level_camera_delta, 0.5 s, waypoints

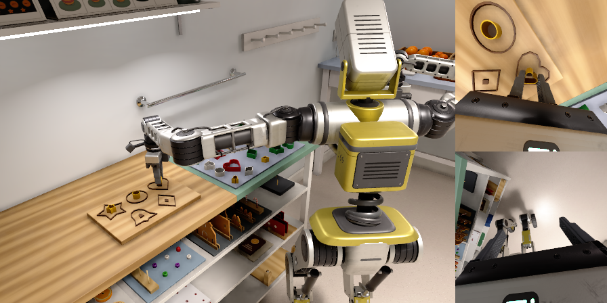R 594 521 1258, 0 100 0, 100 0 3, 110. L -266 676 1090, -1 100 1, 6 -1 100, 25. Base. Camera 722, -1 47 88, 100 3 0

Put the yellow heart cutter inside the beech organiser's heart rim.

R500500500 L501510500500500500494 B500500500
